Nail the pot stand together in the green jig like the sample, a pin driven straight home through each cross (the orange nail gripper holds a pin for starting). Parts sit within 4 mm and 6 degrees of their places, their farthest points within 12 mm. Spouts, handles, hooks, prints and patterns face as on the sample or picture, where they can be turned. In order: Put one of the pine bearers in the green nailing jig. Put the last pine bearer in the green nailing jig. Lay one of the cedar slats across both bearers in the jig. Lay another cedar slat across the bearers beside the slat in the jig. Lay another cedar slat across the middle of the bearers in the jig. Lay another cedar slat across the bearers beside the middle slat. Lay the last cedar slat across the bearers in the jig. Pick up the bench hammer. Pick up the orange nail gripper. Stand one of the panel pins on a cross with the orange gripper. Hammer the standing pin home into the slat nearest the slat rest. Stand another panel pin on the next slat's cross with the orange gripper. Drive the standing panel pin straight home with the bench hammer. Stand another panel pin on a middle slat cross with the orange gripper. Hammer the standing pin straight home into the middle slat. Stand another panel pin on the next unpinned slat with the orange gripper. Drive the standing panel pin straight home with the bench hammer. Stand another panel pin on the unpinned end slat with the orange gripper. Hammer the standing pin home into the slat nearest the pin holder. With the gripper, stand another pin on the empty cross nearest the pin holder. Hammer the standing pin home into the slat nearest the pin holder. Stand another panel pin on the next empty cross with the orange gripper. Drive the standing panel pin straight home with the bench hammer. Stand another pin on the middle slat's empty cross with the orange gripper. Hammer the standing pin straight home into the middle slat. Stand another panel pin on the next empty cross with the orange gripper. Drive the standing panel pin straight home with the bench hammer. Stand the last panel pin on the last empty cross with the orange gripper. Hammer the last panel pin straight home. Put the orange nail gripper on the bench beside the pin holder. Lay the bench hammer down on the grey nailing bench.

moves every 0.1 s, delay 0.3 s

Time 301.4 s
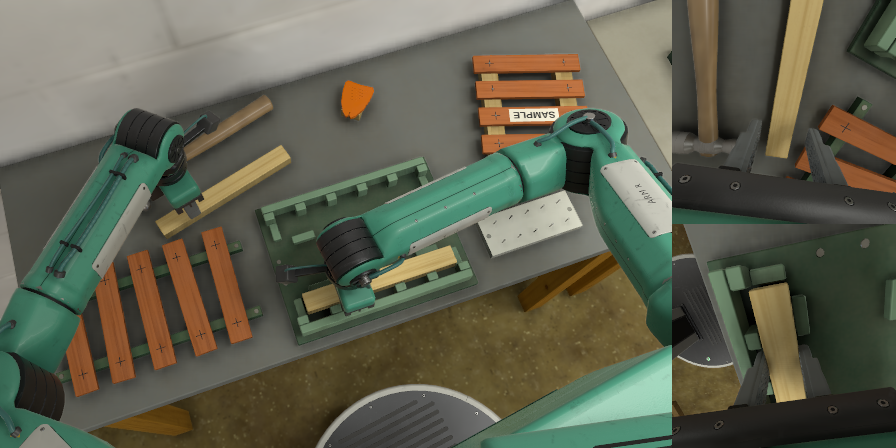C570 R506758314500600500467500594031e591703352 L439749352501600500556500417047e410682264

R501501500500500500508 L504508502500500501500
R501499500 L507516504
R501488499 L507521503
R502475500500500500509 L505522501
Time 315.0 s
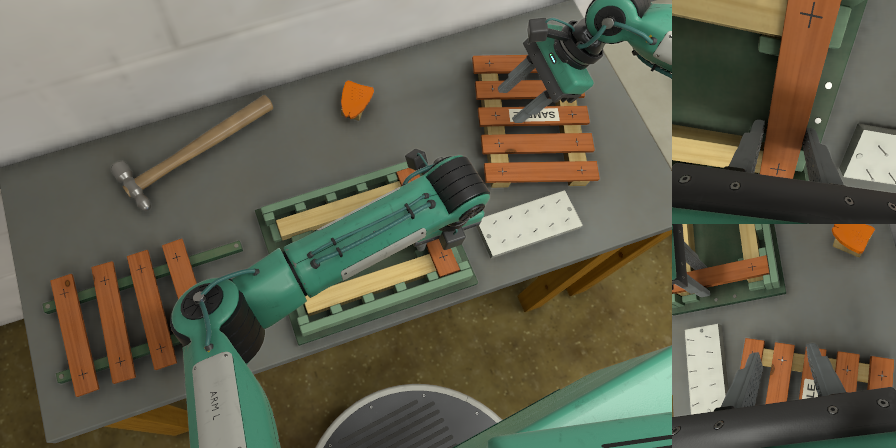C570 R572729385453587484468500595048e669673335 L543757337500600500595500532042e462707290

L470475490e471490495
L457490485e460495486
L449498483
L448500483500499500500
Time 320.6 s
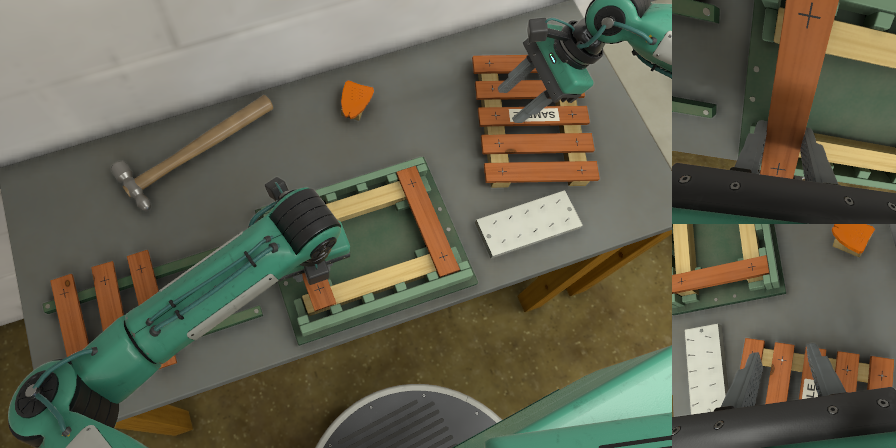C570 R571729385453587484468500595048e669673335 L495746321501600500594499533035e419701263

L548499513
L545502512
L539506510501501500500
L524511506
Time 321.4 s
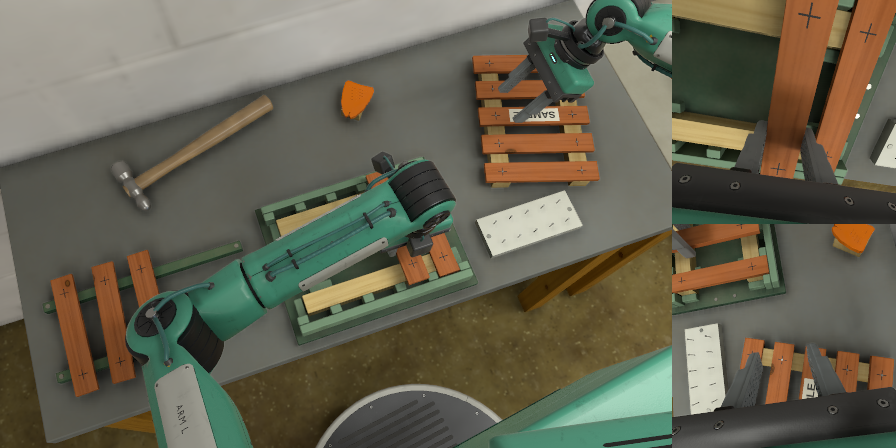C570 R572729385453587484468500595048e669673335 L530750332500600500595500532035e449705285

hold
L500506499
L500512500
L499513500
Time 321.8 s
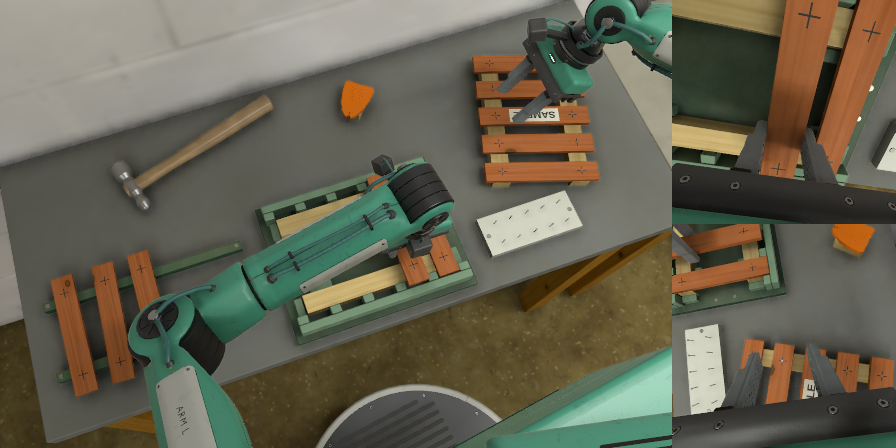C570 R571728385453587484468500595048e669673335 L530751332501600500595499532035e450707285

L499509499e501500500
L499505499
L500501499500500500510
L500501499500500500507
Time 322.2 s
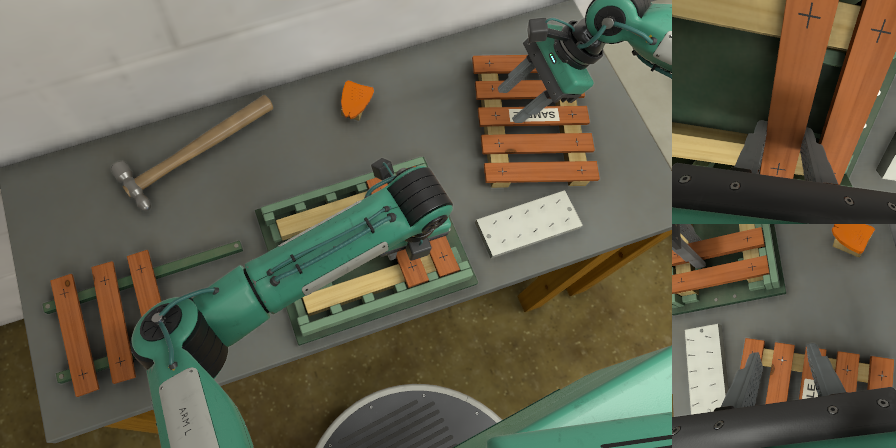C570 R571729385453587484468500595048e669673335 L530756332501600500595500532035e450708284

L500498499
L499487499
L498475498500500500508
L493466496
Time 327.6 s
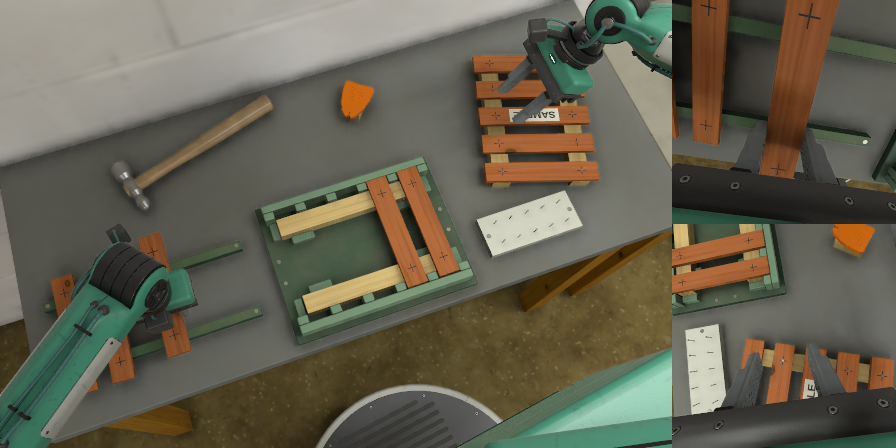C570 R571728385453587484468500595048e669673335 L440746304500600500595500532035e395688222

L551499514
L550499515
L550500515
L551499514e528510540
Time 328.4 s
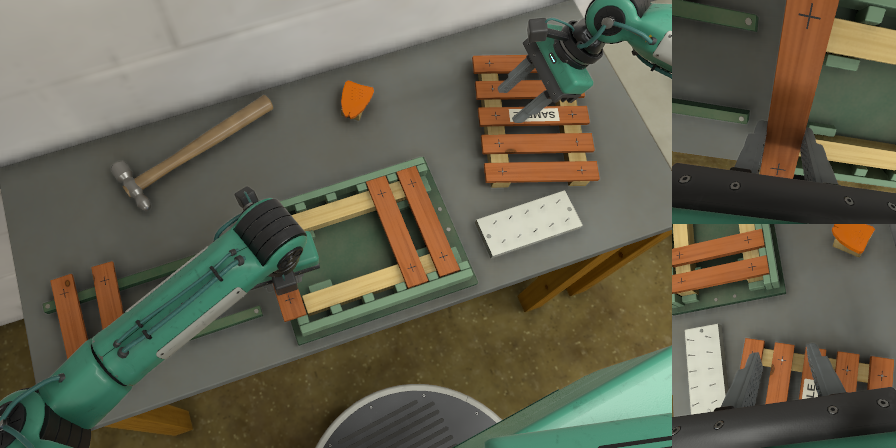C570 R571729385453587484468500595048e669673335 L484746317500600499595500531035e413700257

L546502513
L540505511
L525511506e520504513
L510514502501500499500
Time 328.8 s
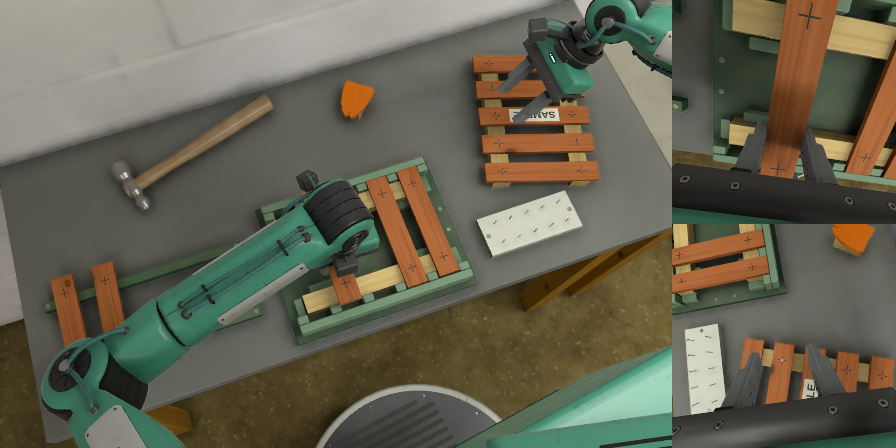C570 R572729385453587484468500595048e669673335 L505746324500600499595500531035e428704272

L501510500
hold
L500499498
hold
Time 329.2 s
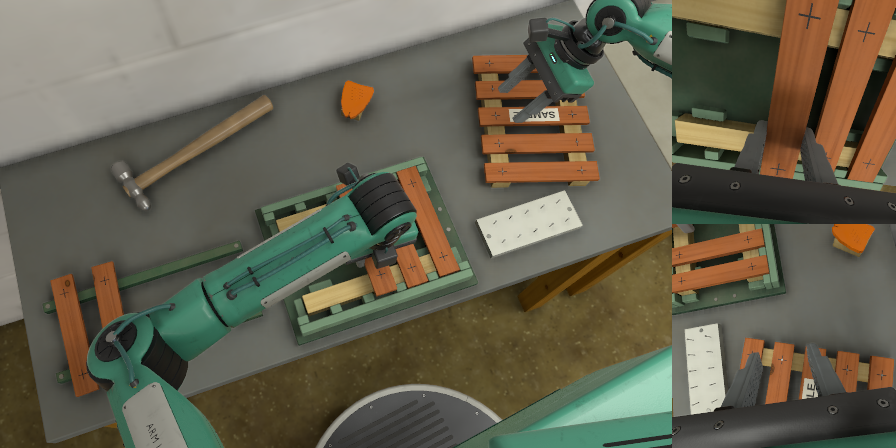C570 R572729385453587484468500595048e669673335 L517750327500600500595500531035e438706278

hold
hold
L500505500500499500500
L500512501
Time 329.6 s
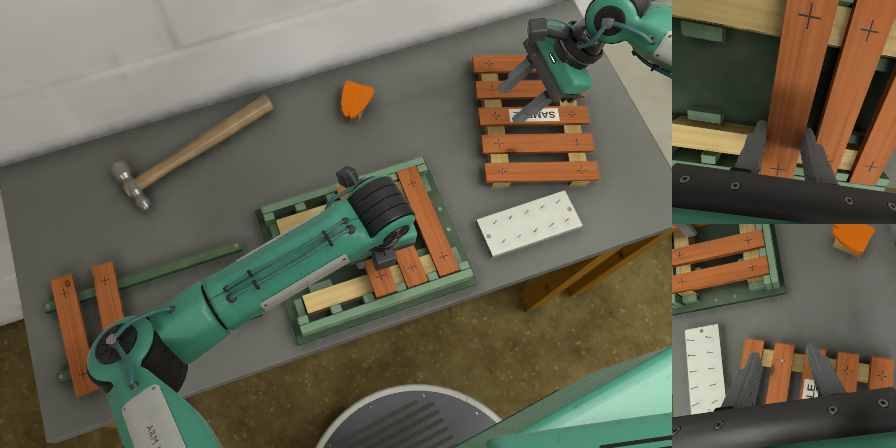C570 R571728385453587484468500595048e669673335 L517751327501600500595499531035e438706278

L500513500
L500510499
L499505499
L500503499500500500510
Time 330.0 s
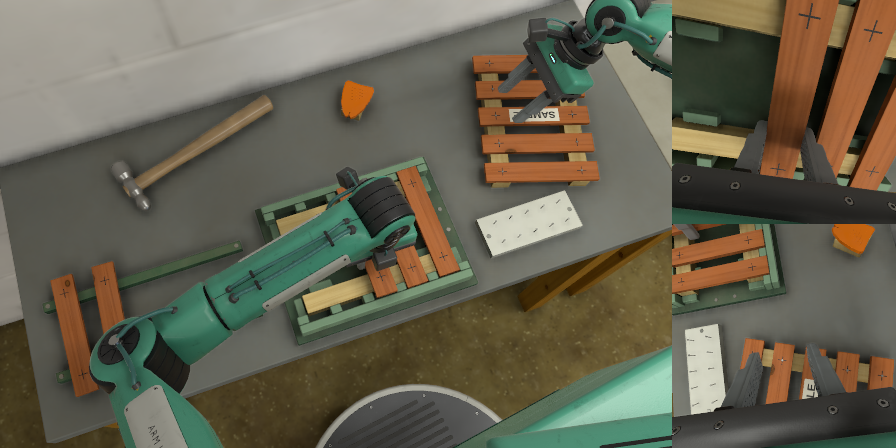C570 R571728385453587484468500595048e669673335 L517754328501600500595499532035e439708277

L500501498500500500507
hold
L499499499
L499497499
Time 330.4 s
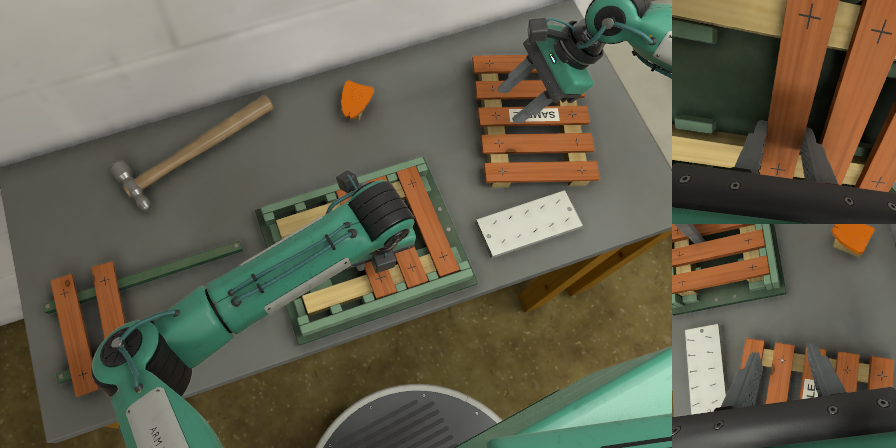C570 R571728385453587484468500595048e669673335 L517757328500600501595499532043e439709277

L500487499
L499475498500500500508
L492466496
L482464494
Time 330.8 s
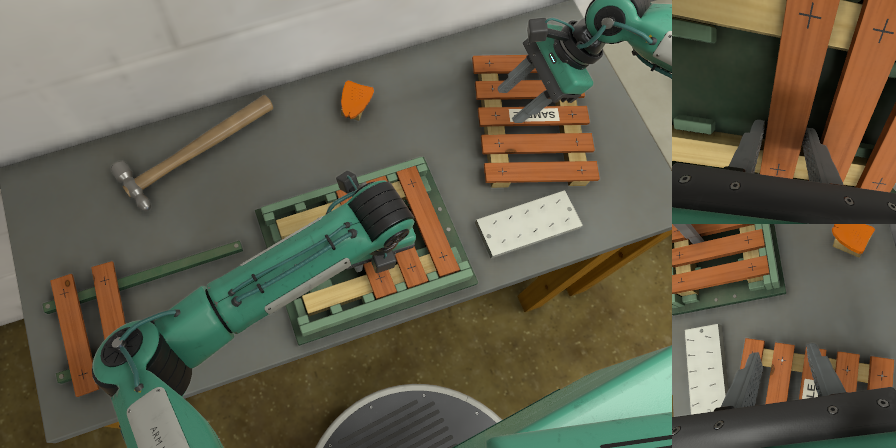C570 R571729385453587484468500595048e669673335 L517757328501600500595499532042e439709277

L467477489
L453491484e463490475
L447499482500501500500e460490468
L447499482
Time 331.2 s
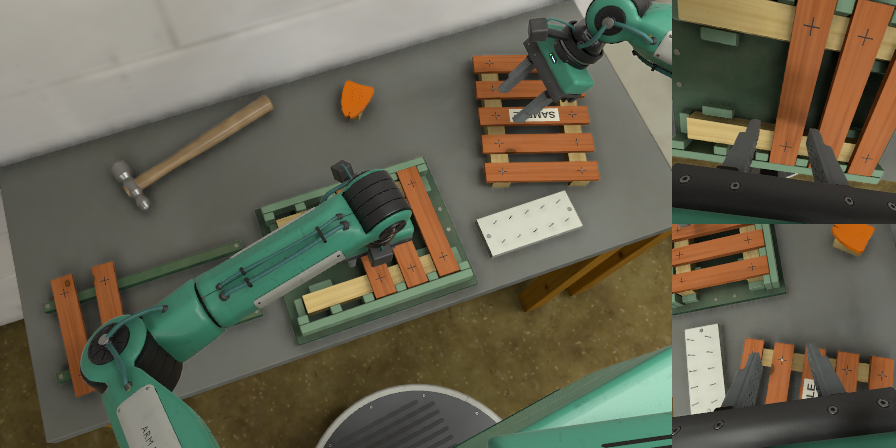C570 R572729385453587484468500595048e669673335 L514744327501600500595499532050e435704277

L447499482
L448499482
L448499482499501500500
L447500482
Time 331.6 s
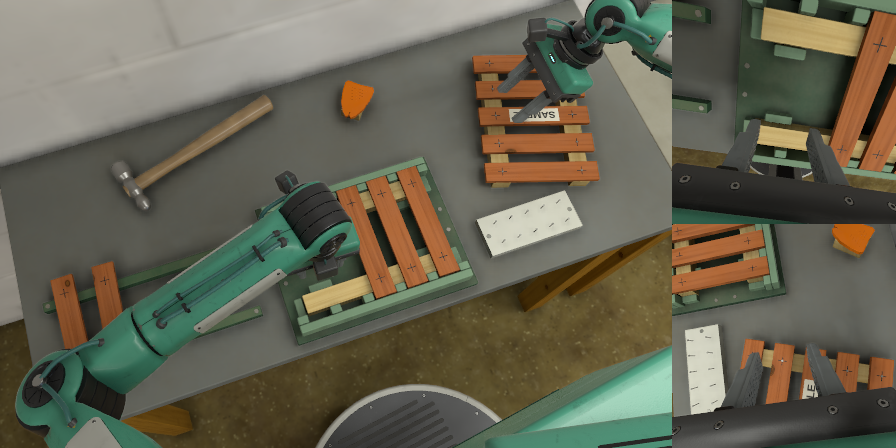C570 R571728385453587484468500595048e669673335 L493742320501600501595499531050e419700264

L447499483
L446499482e476482458
L448499482
L447499482500501500500
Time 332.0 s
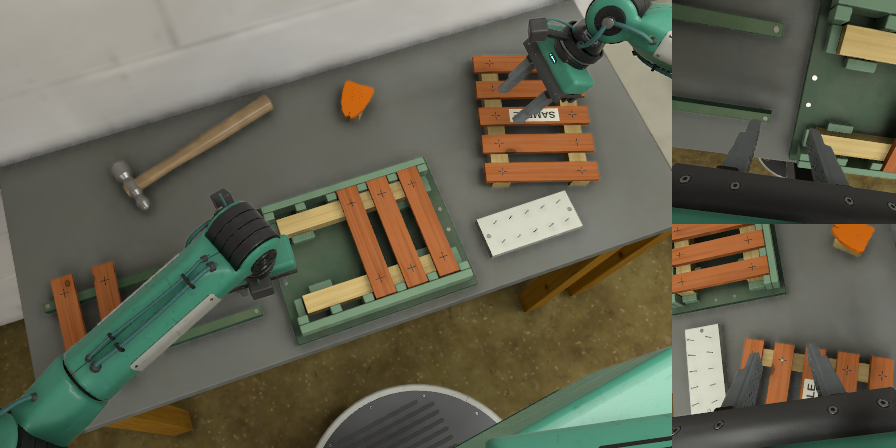C570 R571728385453587484468500595048e669673335 L471742313501600500595499530050e405696246

L447499482
L447500482
L447500482
L447499483501501501500
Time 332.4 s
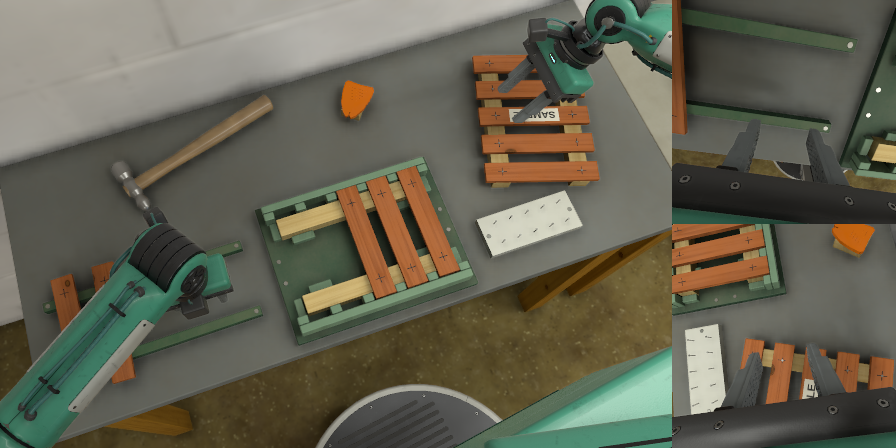C570 R571728385453587484468500595048e669673335 L448742306501600500596499529050e396688228

L451500483
L456503485e497488478
L472510490e498492487
L487514495e500500497
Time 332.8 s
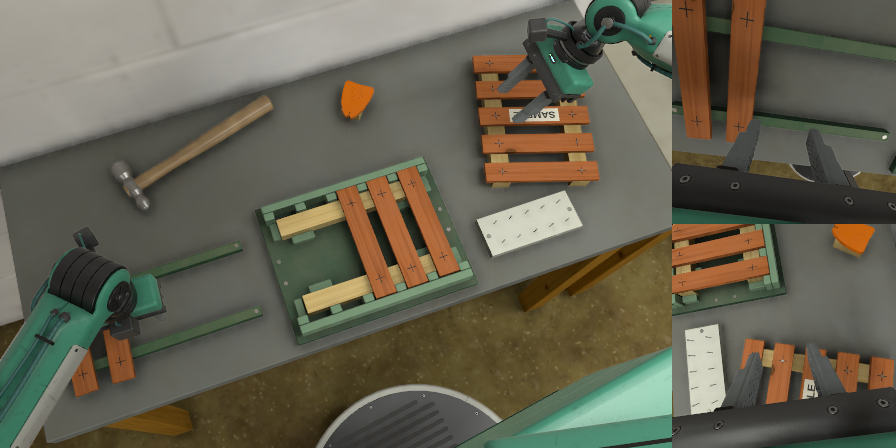C570 R571728385453587484468500595048e669673335 L425742299501600500596499528050e392682212

L497510498
L500503499
L501499499500500500500
hold
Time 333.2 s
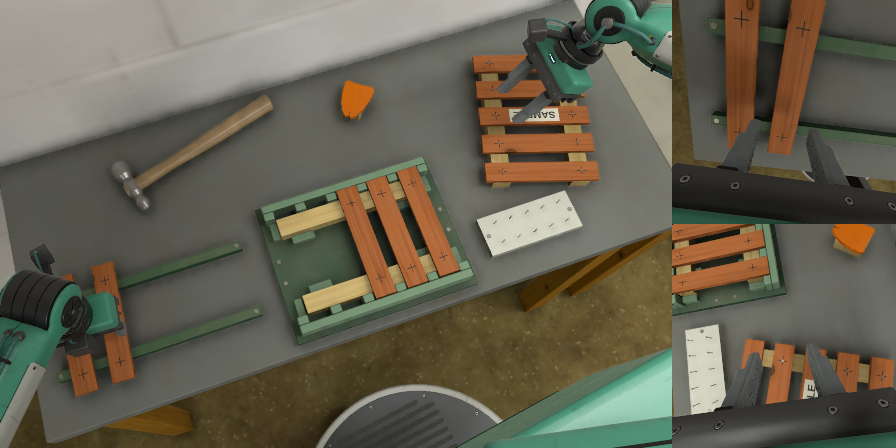C570 R571728385453587484468500595048e669673335 L412746295501600500596499528050e391678205

L501501500
L502509500
L503517500
L503522500
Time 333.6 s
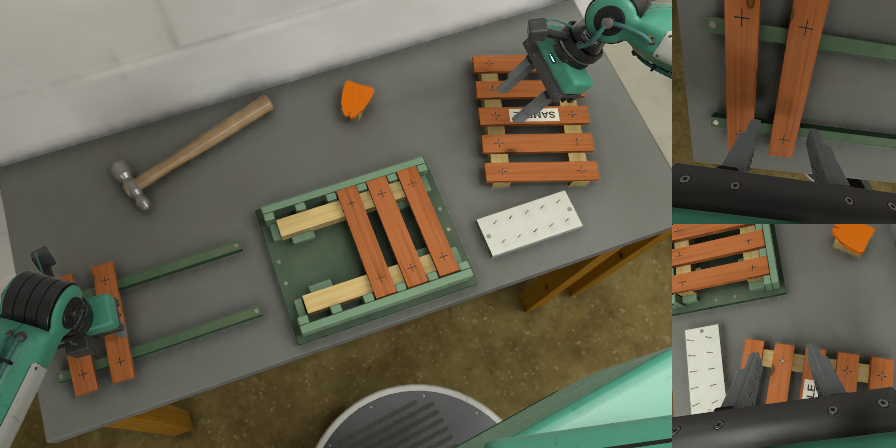C570 R571728385453587484468500595048e669673335 L412747295501600500596499528050e391679204

L503524499500500501500
L502522499
L501517499
L500510499
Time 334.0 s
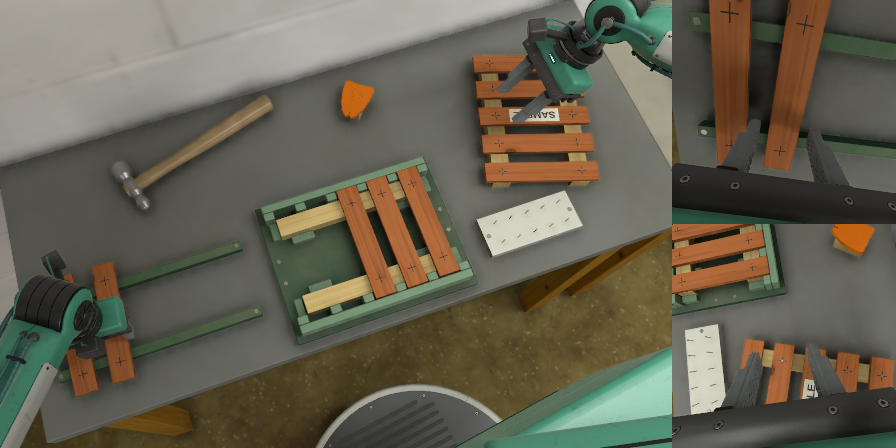C570 R571728385453587484468500595048e669673335 L413755296501600500596499528050e392682206

L500504499
hold
hold
L501499499500500500460
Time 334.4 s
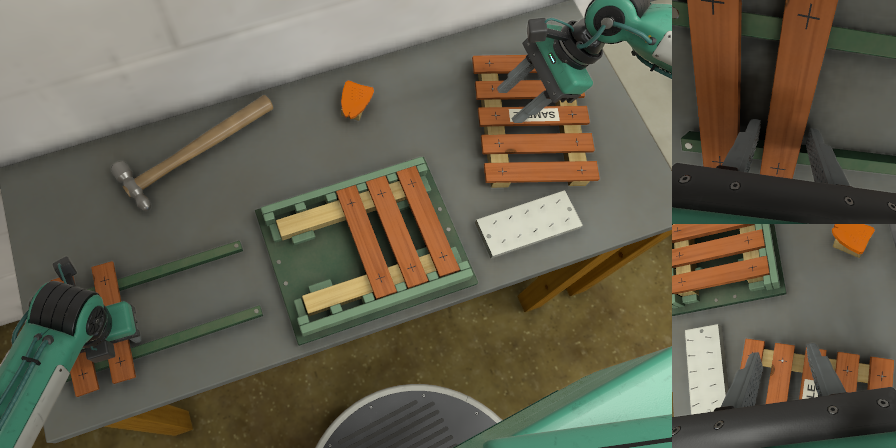C570 R571728385453587484468500595048e669673335 L413761296500600500596500528050e393685207

L500499499500500500460
L500499499500500500460
L500499499500500500490
L500497499500500500490
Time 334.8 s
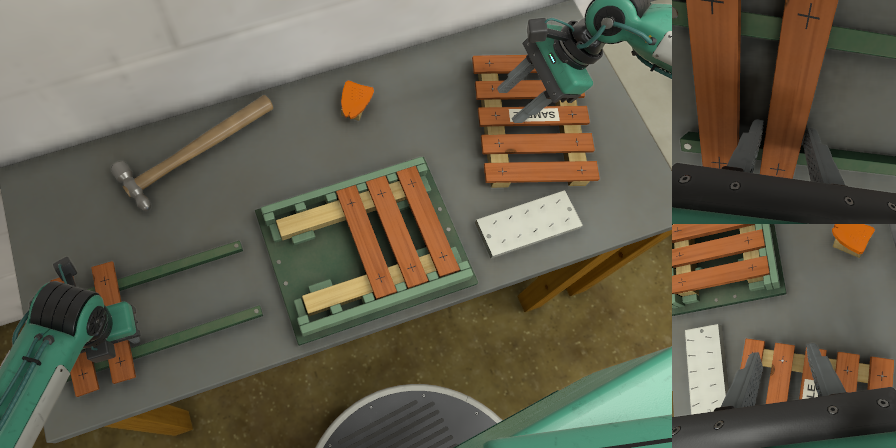C570 R571728385453587484468500595048e669673335 L414762296500600500596500528035e393685207

L500487499500500500490
L502475500
L507466501
L515464504
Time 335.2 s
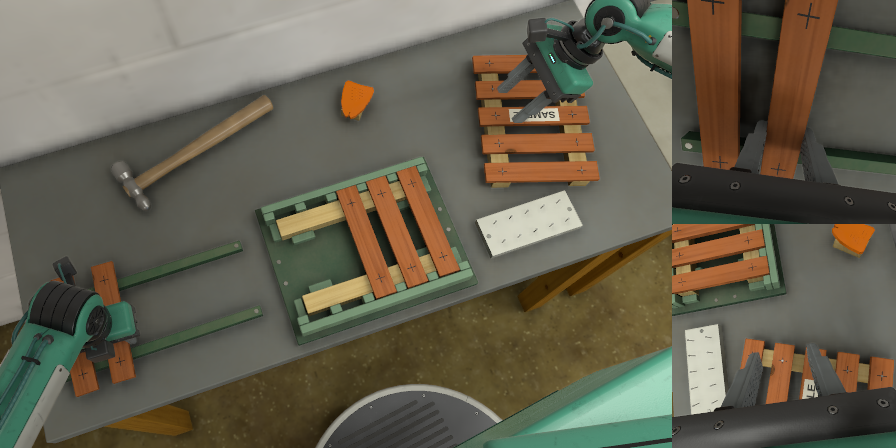C570 R571728385453587484468500595048e669673335 L413761296500600500596500528035e393685207

L531475509
L545489513500499500500e503508527
L551497515e505512533
L552499516
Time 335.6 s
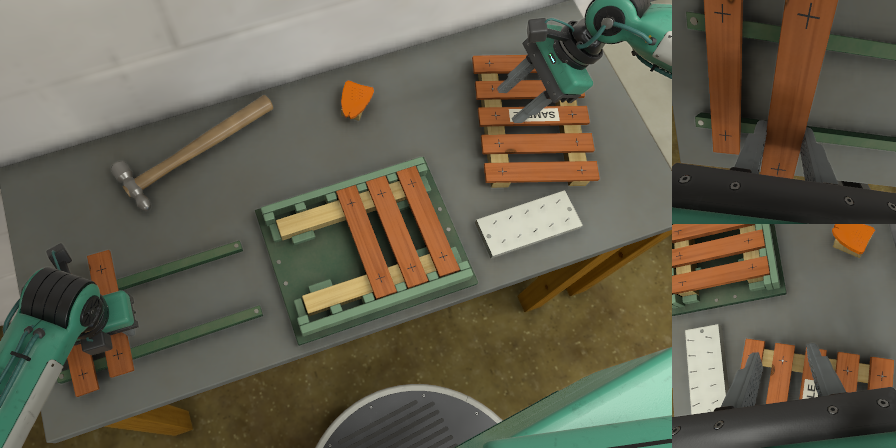C570 R571728385453587484468500595048e669673335 L418747297500600500596500528035e392681207

L552500515
L552499514500500499500
L552499514500499499500
L552499515
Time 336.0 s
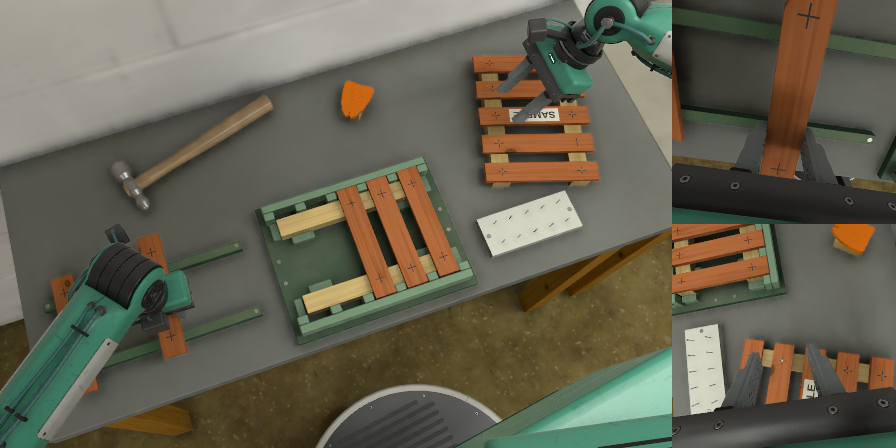C570 R571729385453587484468500595048e669673335 L439746304499600500596501529035e394686219

L552499515e520514543
L552499515e523513543
L551499515e526513542
L551499514e529514540
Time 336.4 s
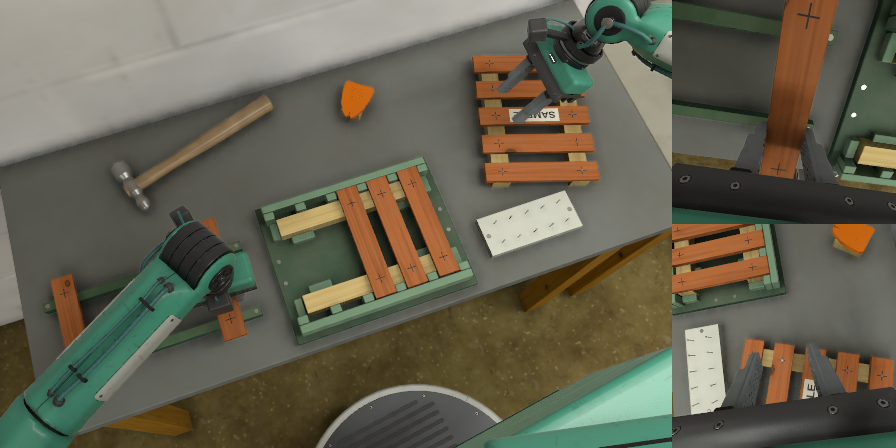C570 R571728385453587484468500595048e669673335 L462746310500600499595500530035e401694236

L552499514501499499500e531512540
L551500514
L547502513
L540505511500500500500
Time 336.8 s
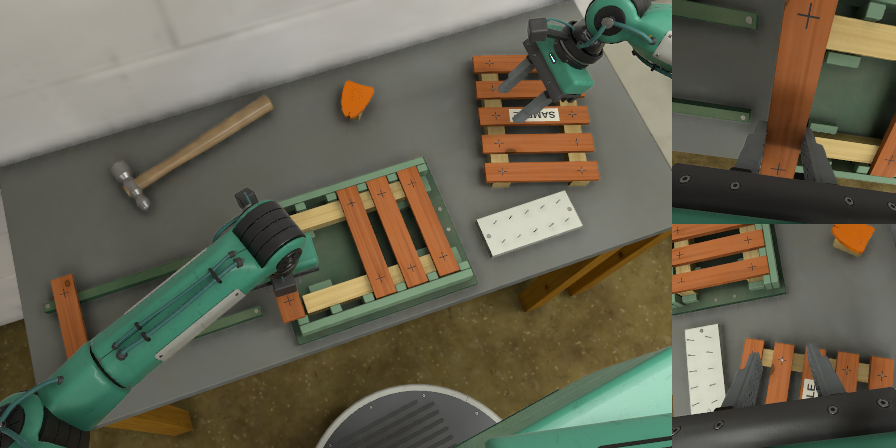C570 R571729385453587484468500595048e669673335 L484746317500600499595500530035e411700254

L526511507
L512514502
L502510499
hold
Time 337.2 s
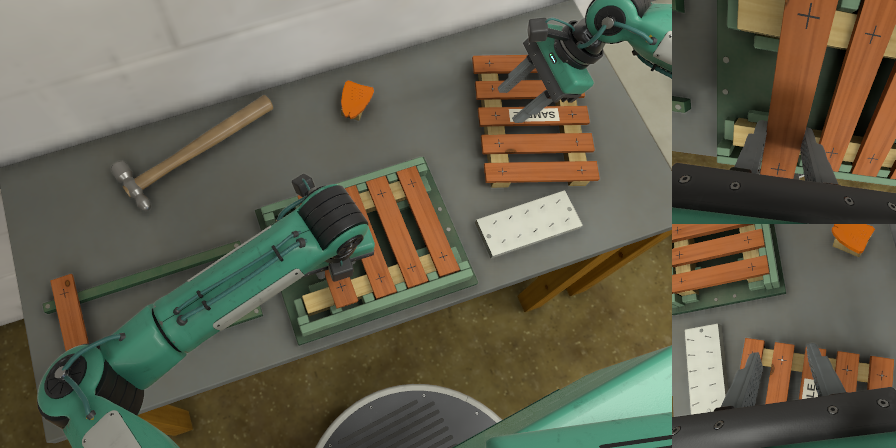C570 R572729385453587484468500595048e669673335 L503748322500600500595500531035e425704268

L499500499
hold
hold
hold
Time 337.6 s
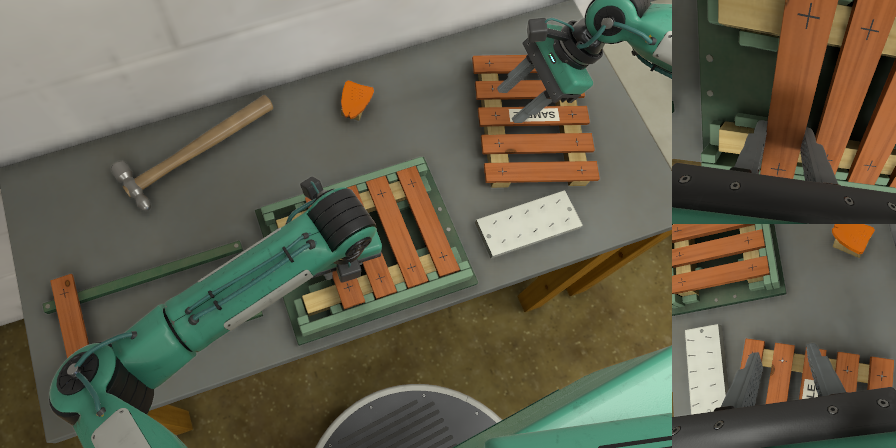C570 R571728385453587484468500595048e669673335 L504751323501600500595499531035e428706269

L499506500500499500500
L498512501
L499514501
L500511500
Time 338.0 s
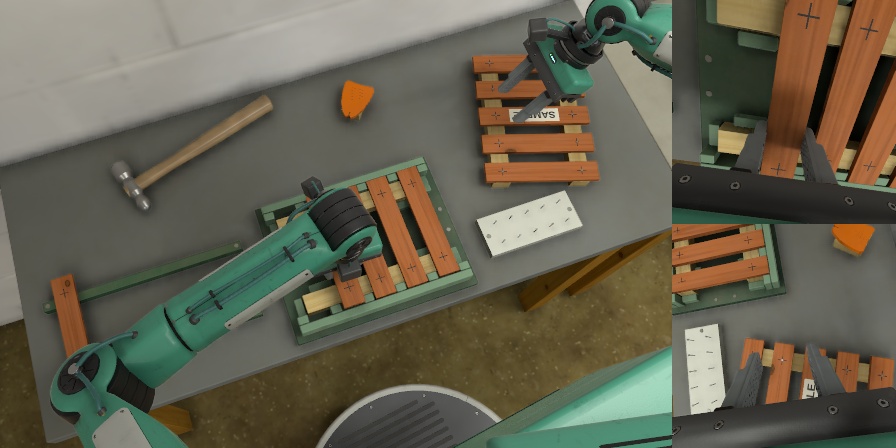C570 R572729385453587484468500595048e669673335 L504752323501600500595499531035e428706269

L500506499
L500502498500500500510
L500501498500500500507
hold
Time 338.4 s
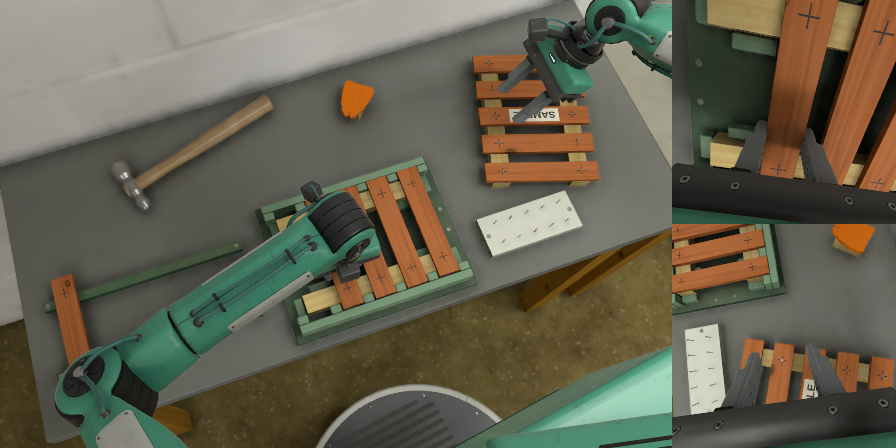C570 R571728385453587484468500595048e669673335 L504757324500600500595500532035e429708268

hold
L500497499
L500487499
L498475499500500500508
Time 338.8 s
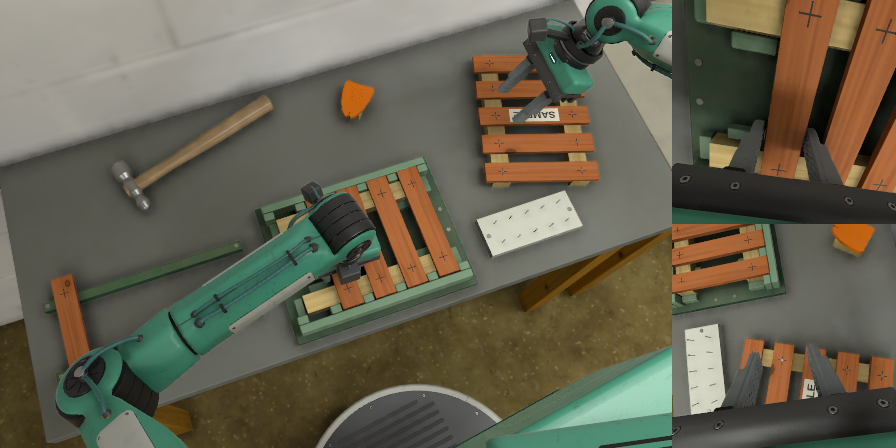C570 R571729385453587484468500595048e669673335 L504757323500600500595500532042e429709268

L491466497
L481465493e483482497
L465477488e472483483
L453492484
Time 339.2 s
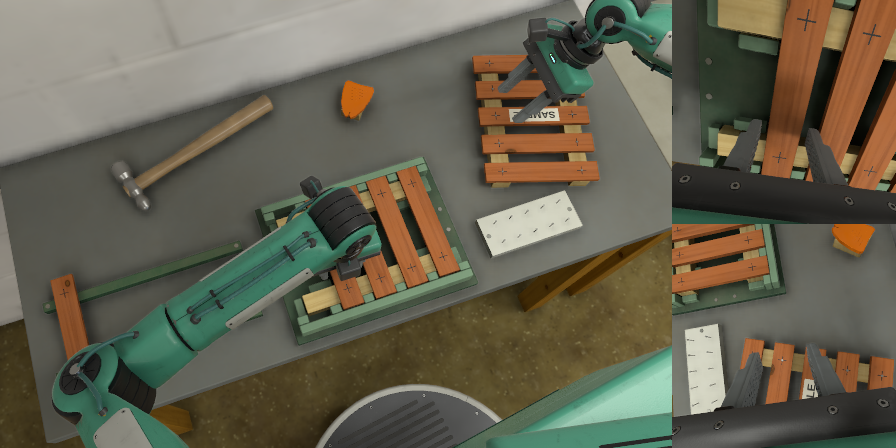C570 R571729385453587484468500595048e669673335 L503750323500600500595500532050e428707269

L447499482
L446499482500499500500
L446499482
L446499482
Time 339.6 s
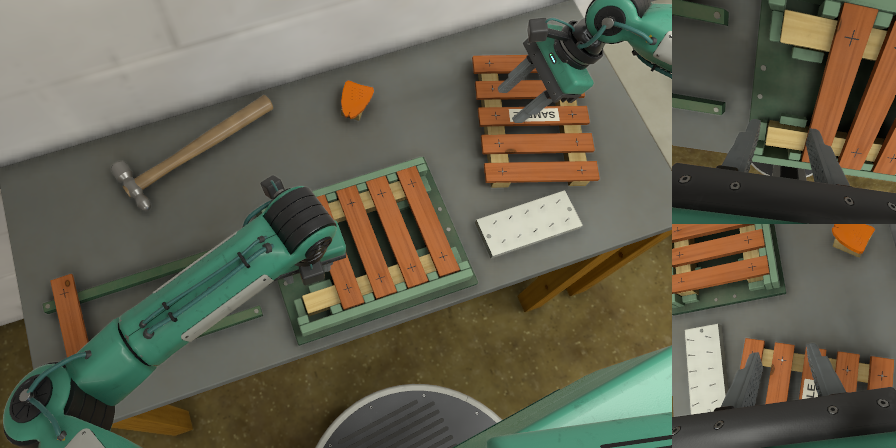C570 R571729385453587484468500595048e669673335 L488743318500600500595500532050e418701262

L446499481
L447499481500500500500e477482457
L446499482e480480458
L445499482
